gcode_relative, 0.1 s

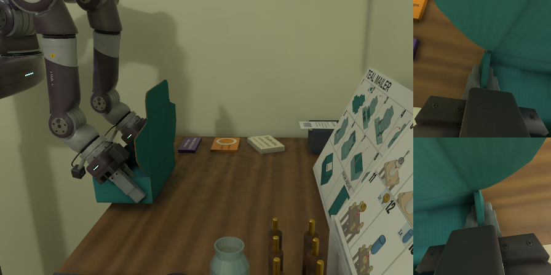R 484 -96 838, 67 -1 -74, -1 -100 0, 13. L 483 114 839, 67 0 -74, 0 -100 0, 13. Base. Camera 768 -846 1225, -16 94 -31, 99 15 -4

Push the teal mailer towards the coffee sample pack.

T1 G91 G1 X-0.7 Y-0.1 Z0.4 A0.0 B0.0 C0.0 S6.3
T2 G91 G1 X-0.7 Y-0.1 Z0.5 A0.0 B0.0 C0.0 S6.3
M100 (base) 3.8 0.3 0.0
